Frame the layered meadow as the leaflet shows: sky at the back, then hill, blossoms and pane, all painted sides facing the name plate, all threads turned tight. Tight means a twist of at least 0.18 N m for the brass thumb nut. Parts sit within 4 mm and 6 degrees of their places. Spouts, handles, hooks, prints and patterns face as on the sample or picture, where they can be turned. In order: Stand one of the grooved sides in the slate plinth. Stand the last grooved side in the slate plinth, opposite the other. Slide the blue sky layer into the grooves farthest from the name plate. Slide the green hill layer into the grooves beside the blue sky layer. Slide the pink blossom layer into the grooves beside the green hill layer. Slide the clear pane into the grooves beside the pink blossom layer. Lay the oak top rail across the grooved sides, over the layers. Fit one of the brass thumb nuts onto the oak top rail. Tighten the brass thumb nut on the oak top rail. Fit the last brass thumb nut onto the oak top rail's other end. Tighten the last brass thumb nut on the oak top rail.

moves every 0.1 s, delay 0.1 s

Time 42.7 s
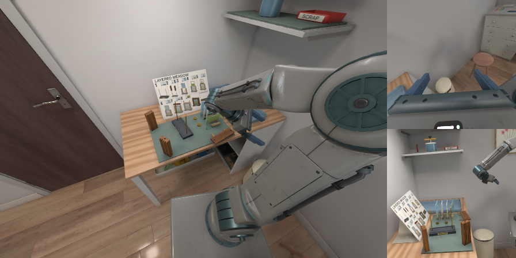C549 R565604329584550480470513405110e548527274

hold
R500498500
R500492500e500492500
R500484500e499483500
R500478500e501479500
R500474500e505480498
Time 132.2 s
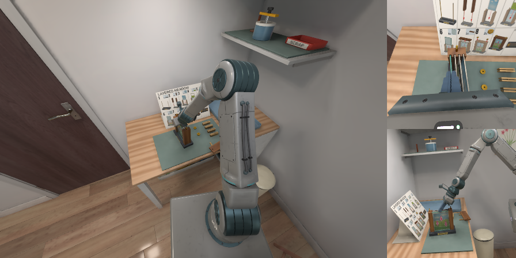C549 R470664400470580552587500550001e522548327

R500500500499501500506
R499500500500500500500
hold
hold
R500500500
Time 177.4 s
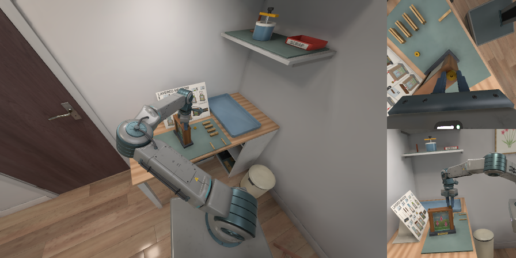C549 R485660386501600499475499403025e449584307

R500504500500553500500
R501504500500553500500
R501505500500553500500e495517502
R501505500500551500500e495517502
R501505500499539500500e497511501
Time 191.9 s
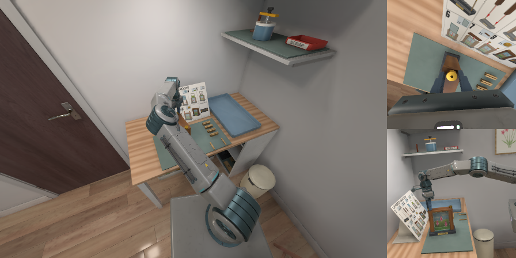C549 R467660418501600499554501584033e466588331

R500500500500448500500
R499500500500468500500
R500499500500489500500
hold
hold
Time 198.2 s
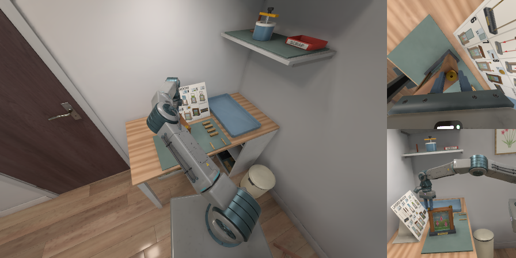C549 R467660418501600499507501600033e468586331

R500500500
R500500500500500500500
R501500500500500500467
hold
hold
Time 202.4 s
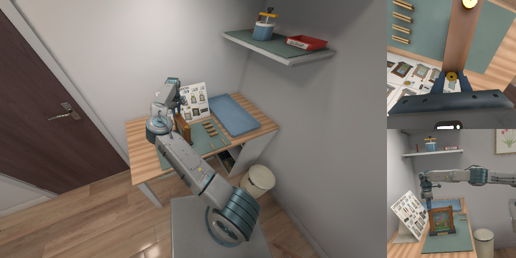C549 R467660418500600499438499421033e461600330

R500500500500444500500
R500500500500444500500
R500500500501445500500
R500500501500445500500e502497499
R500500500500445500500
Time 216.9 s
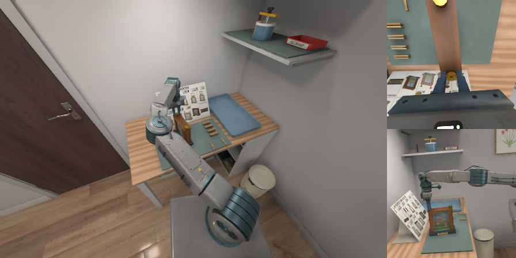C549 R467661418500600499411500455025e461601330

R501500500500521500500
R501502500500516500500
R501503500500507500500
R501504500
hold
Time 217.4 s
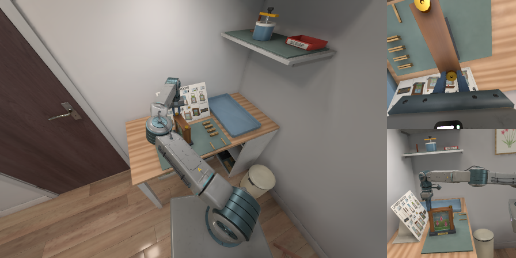C549 R467661418500600499403500474025e461601330

hold
R501504500500512499500
R501504500500521499500
R501504500500516500500
hold
hold
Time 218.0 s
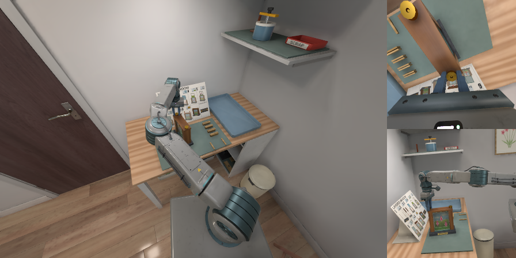C549 R467661418500600500400500494024e460602330

R501501501
R501499501500500500510
hold
R500499500
hold
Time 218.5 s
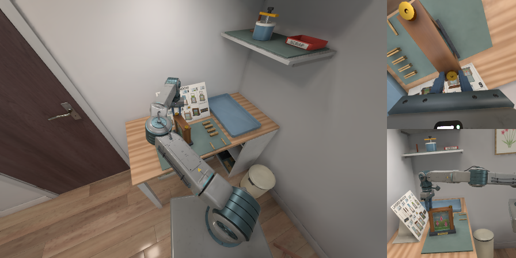C549 R467660418500600500400500495033e460601330

R500500500500496499500
R501500500500477499500e500502502
R501500500499456500500
R500500500499446500500
R500500500500445500500
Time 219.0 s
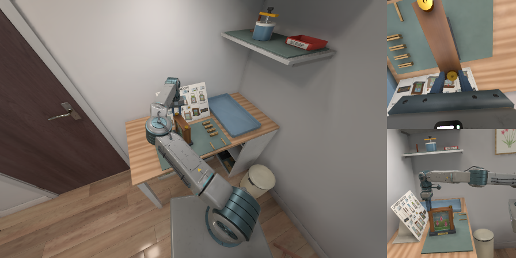C549 R468660418501600499407500462033e461601330

R500500500500445500500
R500499500500444500500
R500500500500444500500e501496500
R500500500500445500500
R500500500500445500500
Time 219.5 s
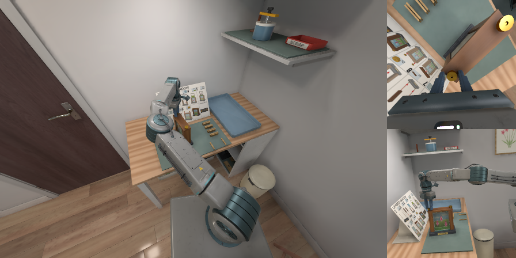C549 R467660418501600499486499401033e461598330

R500499501500448500500
R500500500500468500500
R500500500500489500500
hold
hold
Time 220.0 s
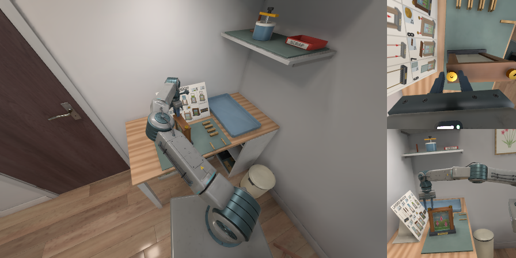C549 R467661418501600499554498416033e463596330

R501500500500500500467
hold
hold
hold
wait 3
R500501501500504500500
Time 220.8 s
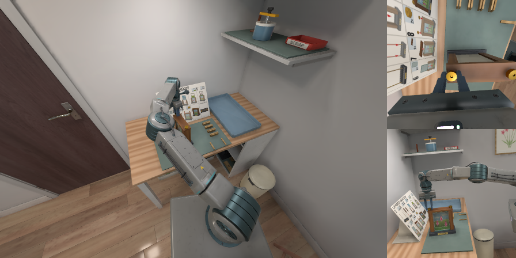C549 R467660418501600499554498416024e463596330

R500502501500509500500
R500503501500517500500
R500504500500522500500e497507499
R499504500500516500500
R499504500500507500500
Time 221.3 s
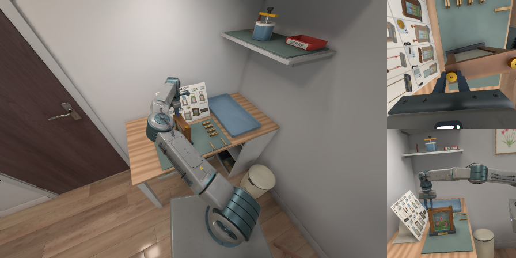C549 R467661418501600499533499406025e462597331

hold
hold
hold
R499503501500505500500
R499502501500508500500
hold
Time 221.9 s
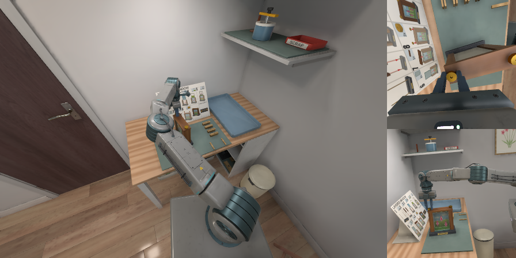C549 R467661418501600499528499404025e462598331

hold
R499502501500524500500
R499503501500544500500
R500503501501533500500
R500503501
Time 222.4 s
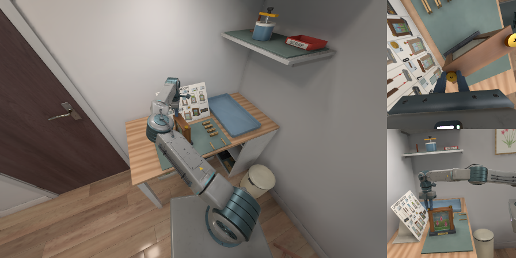C549 R467661418501600498493498400024e462599331

hold
hold
R499503501500503500500
hold
hold
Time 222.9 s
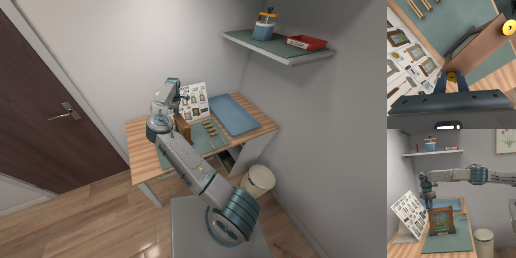C549 R467661418501600499483499402023e461599331

R500501501
R500499501500502500513
hold
hold
hold
hold
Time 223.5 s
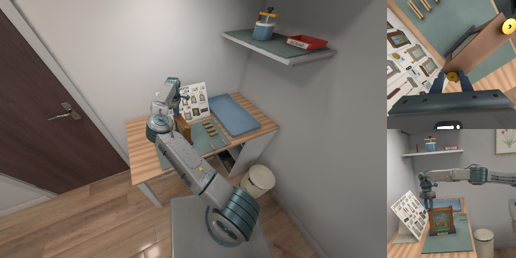C549 R467660418501600499481499402036e461599330

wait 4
R499500500
hold
R500500500
hold
R501499500
R500491500
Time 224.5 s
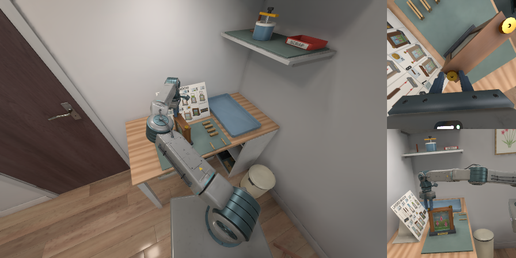C549 R467661418501600499481499402036e461599330

R501480499
R503469493
R506464486
R509467477
R511474471500500500534e486481475
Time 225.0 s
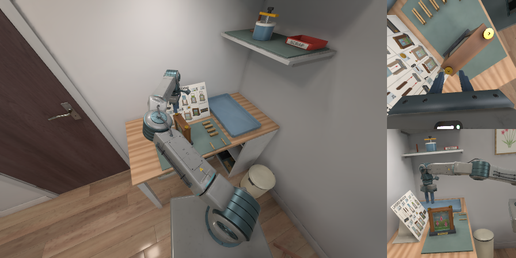C549 R469647414501600499481499402036e461592327

R510481475
R507488482
R504494491499500500500
R502498497
hold
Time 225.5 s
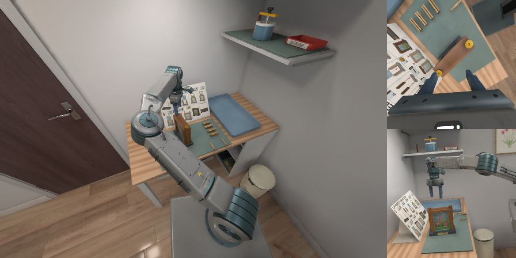C549 R472639404500600499481499402070e456584318

hold
hold
hold
hold
hold
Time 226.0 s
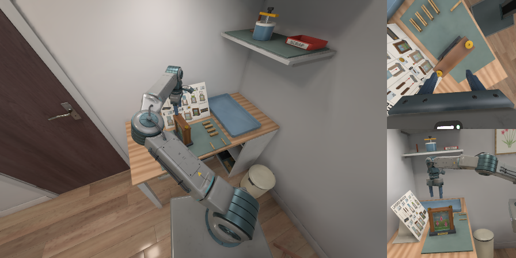C549 R473639404500600499481499402070e456584318

hold
hold
hold
hold
hold
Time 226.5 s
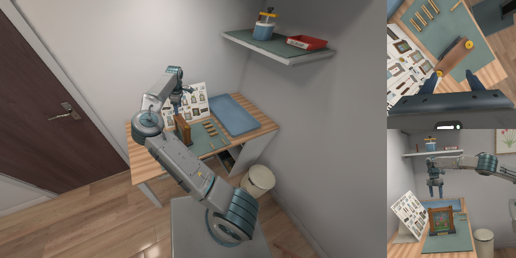C549 R473639404500600499481499402070e456584318

done
